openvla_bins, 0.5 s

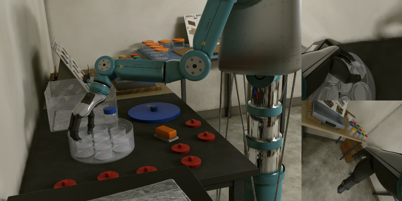R 382 -265 1794, 6 95 31, -83 -12 55, 96, tips 15 -12 123, 21 106 124, 4 106 125. L -213 107 1073, -6 93 36, 47 -30 83, 45, tips 15 -15 125, 25 -75 125, 6 -75 126. Base. Camera 1262, -6 -95 -31

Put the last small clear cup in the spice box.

128 128 128 128 128 128 255 128 128 128 128 128 128 128 128 128 128 116 123 128 128 128 135 128 131 128 128 124 128 128 125 128 128 128 128
